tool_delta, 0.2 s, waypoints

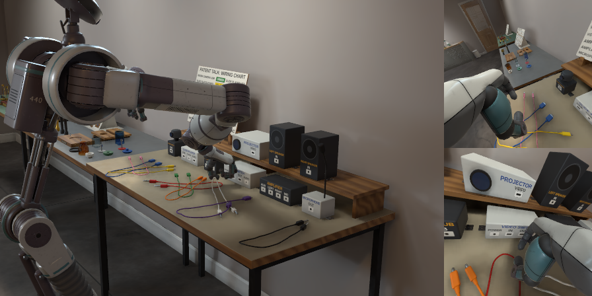R 1 740 2252, -2 98 21, 100 0 10, 8, tips 24 38 133, 27 79 135, 9 54 93. L -381 535 2497, 20 97 14, 59 0 -81, 20, tips 24 -30 134, 25 -87 135, 8 -54 93. Base. Camera 1571, 0 26 97, 100 0 0

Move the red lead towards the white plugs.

R508506507502500490500t500500500i500500500m500500500 L500500501500500500501t500500500i500500500m500500500 B500500500
